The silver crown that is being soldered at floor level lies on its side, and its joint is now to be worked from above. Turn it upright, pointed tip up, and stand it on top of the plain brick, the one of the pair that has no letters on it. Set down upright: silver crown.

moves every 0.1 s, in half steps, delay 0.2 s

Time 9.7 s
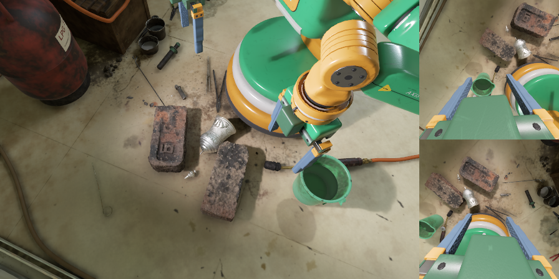C565 R490609367500600500463500593080e482556416 L536608295500600501462499592080e584562290

hold
R504506496500496498500 L500486502
R507516485497490492500 L500466502
R511528475495482486500 L500454502
R517536468492476483500 L500454502
R518540464490474483500 L500466502
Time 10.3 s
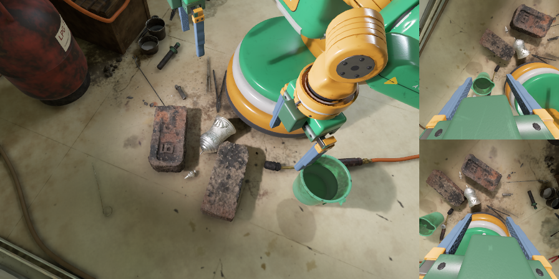C565 R491613364506600499456504590080e482559415 L536603295500600501462499592080e583560290

R518540462490474481500
R516540462488474481500
R516540462486474483500
R518540462486474483500
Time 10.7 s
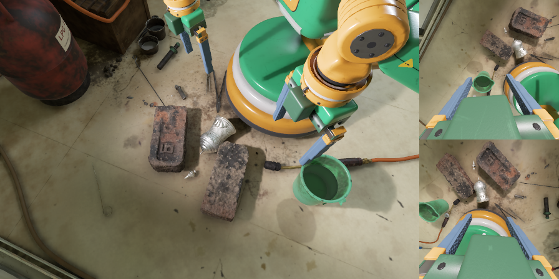C565 R495621356521598495441517579080e483566410 L536598295500600501462499592080e582559290

R518540462486474483500
R515536466486478485500
R511528473487484489500
R508516483491490493500
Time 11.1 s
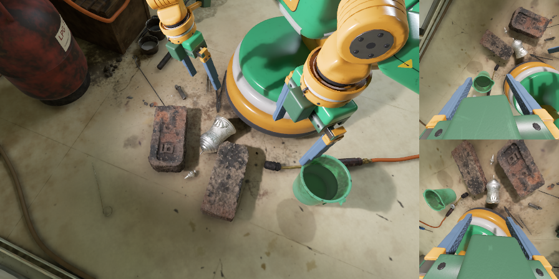C565 R498630348534594491431531565080e486574404 L536598295500600501462499592080e582559290

hold
hold
hold
R500500500
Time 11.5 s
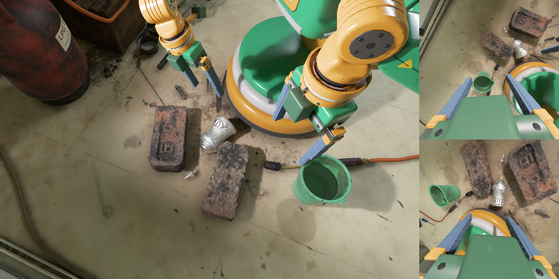C565 R499632346537592489429536561080e487575402 L536598295500600501462499592080e582559290

hold
R500508500e500506500 L502506500e502508500
R500520502e500518500 L502518500e502520500
R500532502e500532500 L500532502e500532500
R500542500e500542500 L500544502e500542500
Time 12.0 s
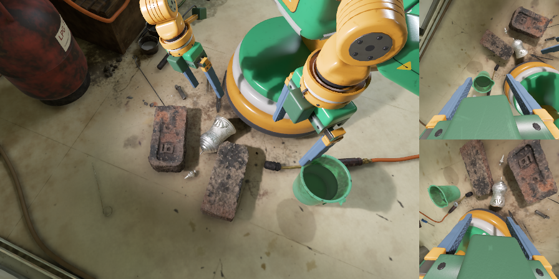C565 R499634346537592489429536561080e487577402 L536600295500600501462499592080e582561290

R500552500e502550498 L500552502e502550500
R500554500e502550498 L500554502e502550500
R500548500e500546500 L500546500e500546500
R500546502e500546500 L500544500e500546500
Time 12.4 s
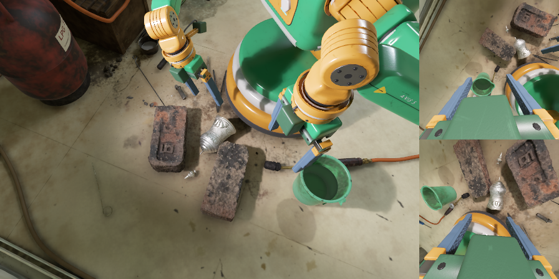C565 R499645346537592489429536561080e488587402 L536611295500600501462499592080e582570290

R500544502e500546500 L500544502e500546500
R500544500e500546500 L500546502e500546500
R500546500e502546500 L500546500e500546500
R500544500e500544500 L500542500e500544500
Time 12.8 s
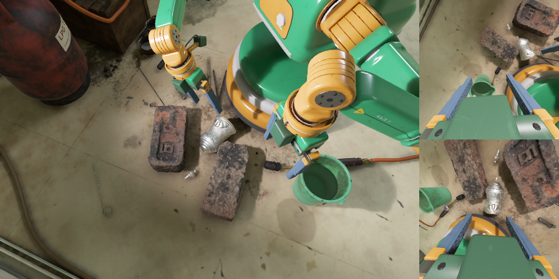C565 R499655346537592489429536561080e488597402 L536621295500600501462499592080e582580290

R502544500e500544500 L500542502e500544500
R502542500e500546500 L500542502e500546500
R500542502e500546500 L500542500e500546500
R500536502e500542500 L500536500e498542500
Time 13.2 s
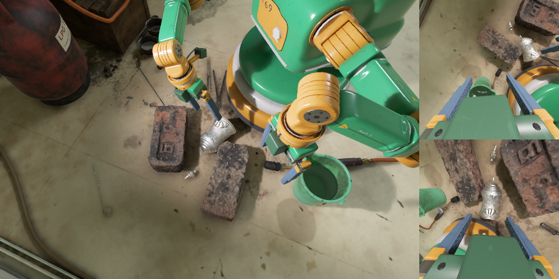C565 R499664346537592489429536561080e488606402 L536630295500600501462499592080e582590290

R500526500e498534500 L500526500e498534500
R500514500 L502514502e500518500
Le502506500
hold
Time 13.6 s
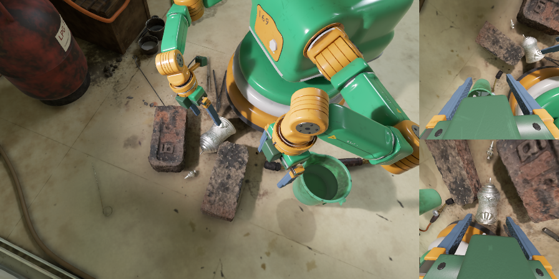C565 R499670346537592489429536561080e487613402 L536636295500600501462499593080e582597290

hold
L500500500
hold
R504510498
R507524493502498498500
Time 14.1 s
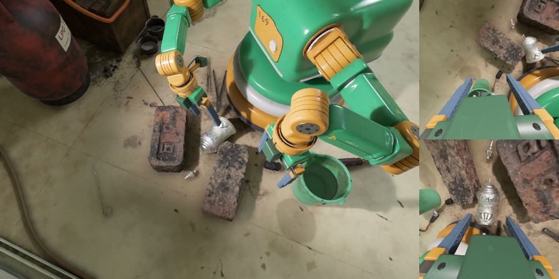C565 R499670346537592489429536561080e487613402 L536636295500600501462499592080e582596290

R513538491
R519546490
R519548492
R519546494
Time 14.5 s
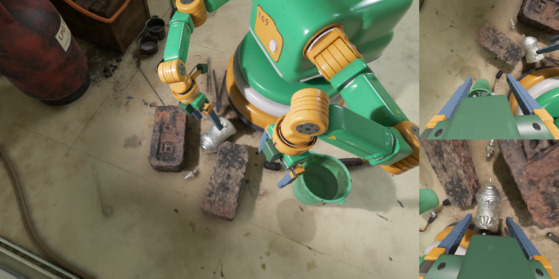C565 R502677344538592491429536561080e490617399 L536636295500600501462499592080e582596290

R518542496
R516538496
R514532497
R512528497
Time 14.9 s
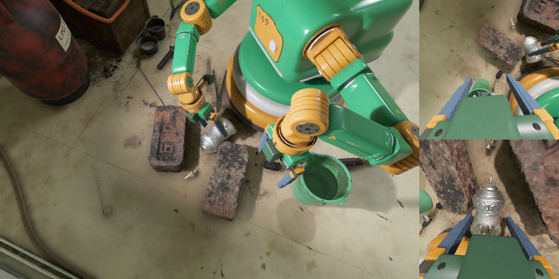C565 R506687343538592491429536561080e493622397 L536636295500600501462499592080e582596290

R510522497
R508518499
R504512500
R502506500
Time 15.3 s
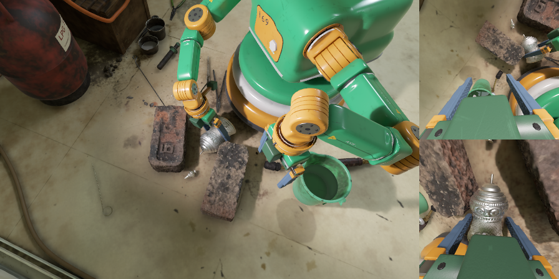C565 R508692343538592491429536561080e495624396 L536636295500600501462499592080e582596290

hold
hold
R500498500500500500494
hold
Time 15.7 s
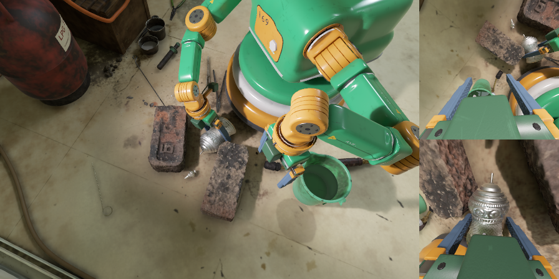C565 R508693343538592491429536561080e495625396 L536636295500600501462499592080e582596290

R500500500500500500494
hold
R500500500500500500494
hold
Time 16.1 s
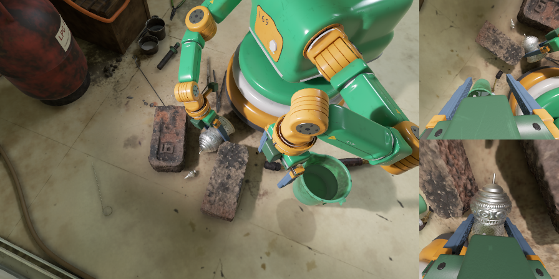C565 R508693343538592491429536561068e495625396 L536636295500600501462499592080e582596290

hold
R496484504
R489464511498500500494
R487442513496500500500
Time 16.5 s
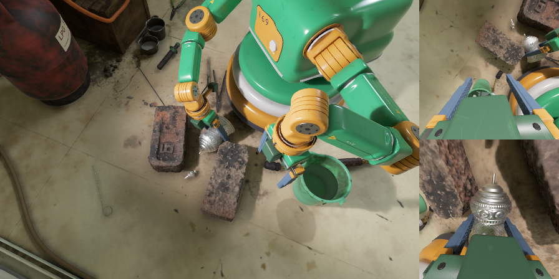C565 R508692343538592491429535561066e495624396 L536636295500600501462499592080e582596290

R489424509492498503500
R492420503483494508500e466462540
R496424496471492511500e467466548
R501438486465490514500
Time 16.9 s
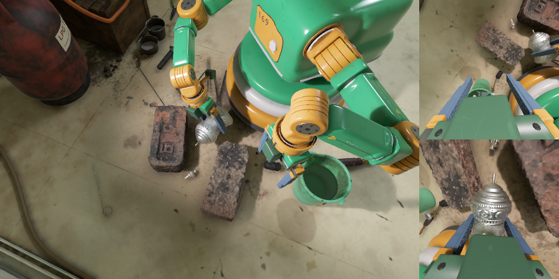C565 R505677344535592485427537557066e488618404 L536636295500600501462499592080e582596290

R504450478465490514500
R505464471465490514500
R505474467463490514500
R506482463463490514500
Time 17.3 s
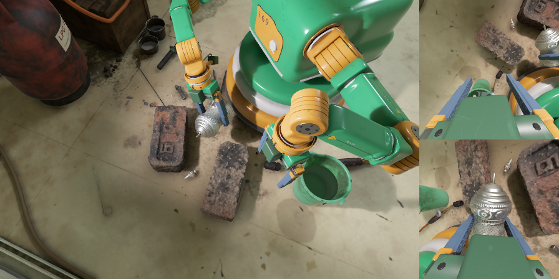C565 R506666339526588461418542540066e484615412 L536636295500600501462499592080e582596290

R510490459463492514500
R510494457463492516500
R511494455463490516500
R511494453463490516500
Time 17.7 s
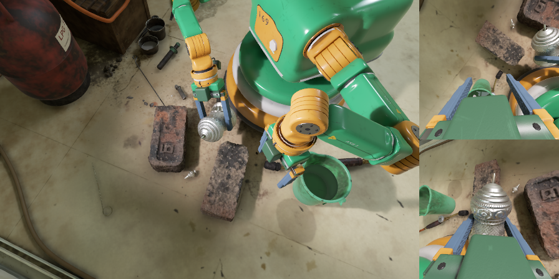C565 R507664332521580443412541525066e484618415 L536636295500600501462499592080e582596290

R513494450463492516500
R513496452463492516500
R513498452463492516500
R511500455465492516500
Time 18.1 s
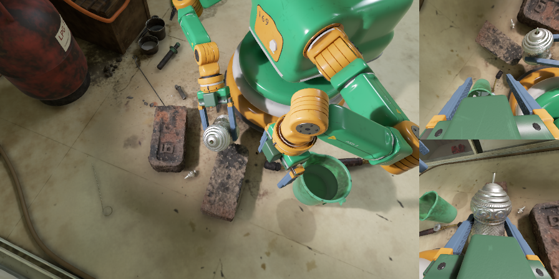C565 R510663321517565426407534509066e486625415 L536636295500600501462499592080e582596290

R511502455465490516500
R510506459463490516500
R510508463463492516500
R511508467463492516500
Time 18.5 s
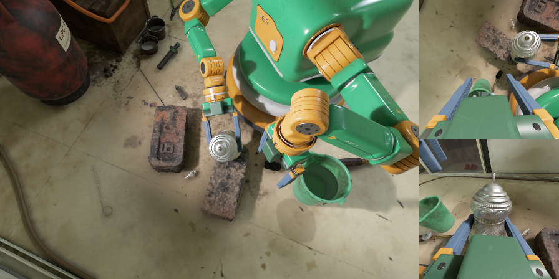C565 R512664312517545413403524494066e491633413 L536636295500600501462499592080e582596290

R509508471465492516500
R506508477465492516500
R504506483467492513500
R505504491473494513500
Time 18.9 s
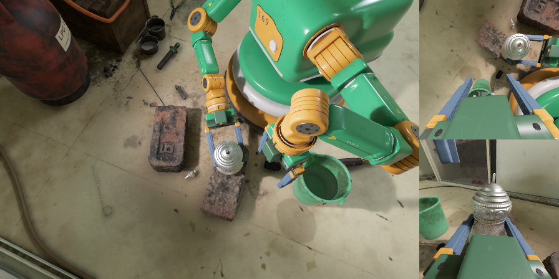C565 R514665305519523405402510483066e497639411 L536636295500600501462499592080e582596290

R504500496479496510500
R502500498486496505500
R500500500
hold
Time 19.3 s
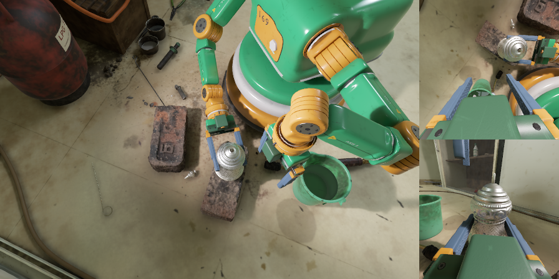C565 R515666304522509403402500478066e500641409 L536636295500600501462499592080e582596290

hold
R501510494
R503522490
R503526490
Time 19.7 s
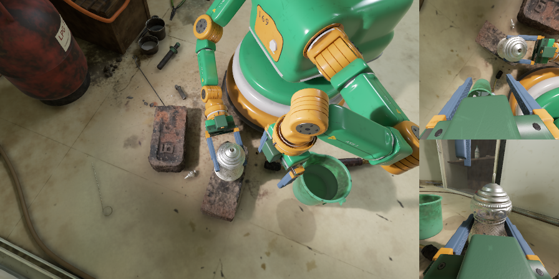C565 R515666304522509403402500478066e501641408 L536636295500600501462499592080e582596290

R501522494
R500516498
R500512500
hold
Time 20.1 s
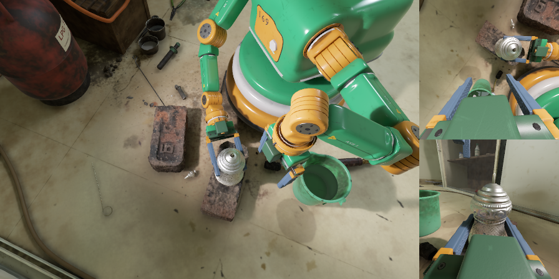C565 R515671302522509403402500478066e503642405 L536636295500600501462499592080e582596290

R500502500
hold
hold
R500502500500500500514
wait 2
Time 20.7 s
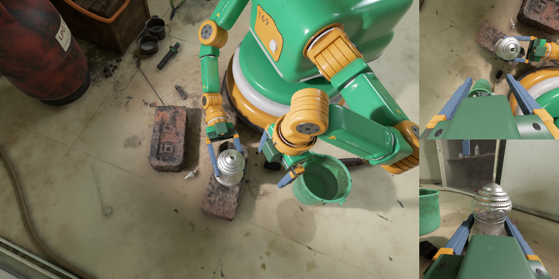C565 R515672302522509403402500478070e504642404 L536636295500600501462499592080e582596290

hold
R497498510
R493494527
R491490545
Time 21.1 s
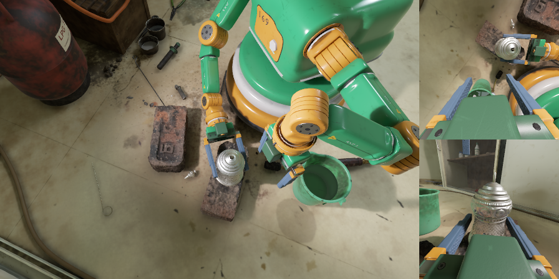C565 R515672303522509403402500478080e504642405 L536636295500600501462499592080e582596290

R486482564500500500500
R485472572
R485462570
R488454562
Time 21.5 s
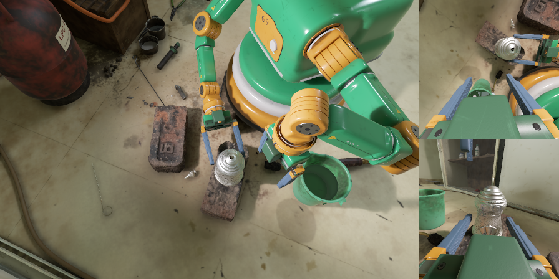C565 R512668317521510403402500479080e498642419 L536636295500600501462499592080e582596290

R489448553
R492448543
R495454531
R496466519
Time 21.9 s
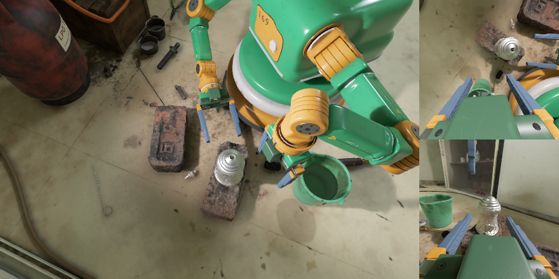C565 R510658326521510403402500479080e493638433 L536636295500600501462499592080e582596290

hold
hold
R502498500
hold
